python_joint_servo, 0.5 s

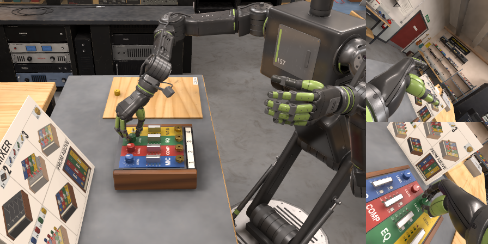R joints 82 38 -90 91 51 -67 66, 599 -166 98, 0 1 -100, 100 -7 0, 17, tips 15 31 125, 24 62 126, 5 62 126, -10 43 56, -22 42 51. L joints 22 28 19 138 43 -62 92, 469 255 419, 63 -77 9, -76 -64 -13, 96, tips 15 12 123, 21 -106 124, 4 -106 125, -13 -107 122, -28 -104 102. Torso joints 455. Base. Camera 1007 710 782, -47 -69 -55, -83 56 2
right.servo_j([1.440, 0.664, -1.568, 1.590, 0.891, -1.164, 1.144])
right.gripper.move(0.017)
right.move_thumb(0.015, 0.031, 0.125)
right.move_index(0.024, 0.062, 0.126)
right.move_middle(0.005, 0.062, 0.126)
right.move_ring(-0.010, 0.043, 0.056)
right.move_little(-0.022, 0.042, 0.051)
left.servo_j([0.380, 0.484, 0.337, 2.410, 0.751, -1.078, 1.604])
left.gripper.move(0.096)
left.move_thumb(0.015, 0.012, 0.123)
left.move_index(0.021, -0.106, 0.124)
left.move_middle(0.004, -0.106, 0.125)
left.move_ring(-0.013, -0.107, 0.122)
left.move_little(-0.028, -0.104, 0.102)
torso.move(0.455)
base.move(0.000, 0.000, 0.000)

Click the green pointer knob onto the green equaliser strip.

right.servo_j([1.442, 0.662, -1.567, 1.587, 0.896, -1.166, 1.140])
right.gripper.move(0.037)
right.move_thumb(0.015, 0.021, 0.124)
right.move_index(0.024, 0.072, 0.125)
right.move_middle(0.005, 0.073, 0.125)
right.move_ring(-0.010, 0.041, 0.061)
right.move_little(-0.021, 0.040, 0.056)
left.servo_j([0.380, 0.483, 0.335, 2.407, 0.751, -1.077, 1.602])
